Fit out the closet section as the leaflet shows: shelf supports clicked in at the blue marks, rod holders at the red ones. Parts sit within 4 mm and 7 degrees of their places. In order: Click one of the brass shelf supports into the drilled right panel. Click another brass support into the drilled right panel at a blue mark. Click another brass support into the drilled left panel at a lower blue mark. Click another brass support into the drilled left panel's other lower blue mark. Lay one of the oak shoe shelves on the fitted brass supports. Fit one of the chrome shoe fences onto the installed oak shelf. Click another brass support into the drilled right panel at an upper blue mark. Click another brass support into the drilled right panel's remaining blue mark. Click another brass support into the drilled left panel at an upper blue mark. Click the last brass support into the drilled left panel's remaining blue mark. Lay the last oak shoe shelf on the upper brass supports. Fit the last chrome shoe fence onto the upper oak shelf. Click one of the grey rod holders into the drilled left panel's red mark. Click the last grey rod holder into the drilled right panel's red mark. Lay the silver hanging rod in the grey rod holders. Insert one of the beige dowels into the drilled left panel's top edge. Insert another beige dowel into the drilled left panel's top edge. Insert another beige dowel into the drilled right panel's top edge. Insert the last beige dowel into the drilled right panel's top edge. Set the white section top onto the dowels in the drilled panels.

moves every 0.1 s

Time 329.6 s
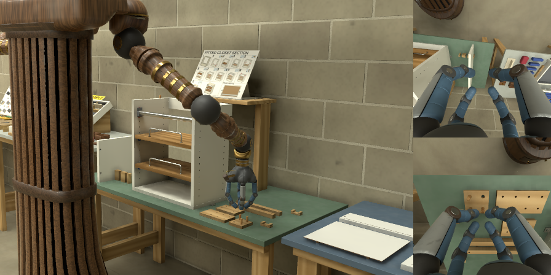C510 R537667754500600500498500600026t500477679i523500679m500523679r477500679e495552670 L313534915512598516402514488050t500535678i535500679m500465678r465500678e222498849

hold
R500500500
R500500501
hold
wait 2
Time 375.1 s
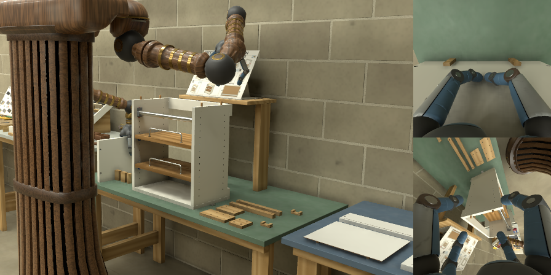C510 R518526777488590542411471536120t500430679i570500679m500570679r431500679e506515660 L386652961500600500499500600021t500521676i516504675m495479677r480495676e309543900

Lt500479487
Lt500482488i476492484r529512480
Lt500482489m506512495
Li477492485r529512481
Lm506512496
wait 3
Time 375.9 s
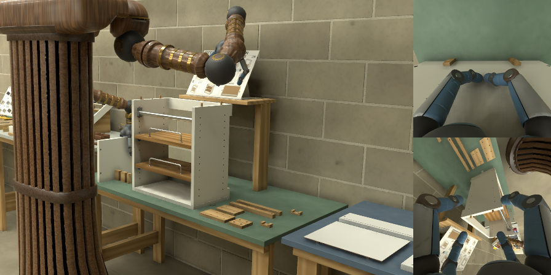C510 R518526777488590542411471536120t500430679i570500679m500570679r431500679e506515659 L386651961500600500499500600021t500519676i515504675m494479679r480494676e309543900

L499486498
L499475498
L500465500
L500460500
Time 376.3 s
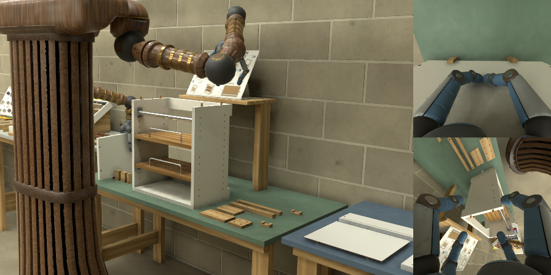C510 R517526778488590542411471536120t500430679i570500679m500570679r431500679e506515659 L386643961500600500499500600020t500517675i514504674m494477680r479493677e306540901

L498449500500498499500e490479507
L497444500500496497500e484477506
L494441500500492493500e476479503
L492438500499489490500e471482499
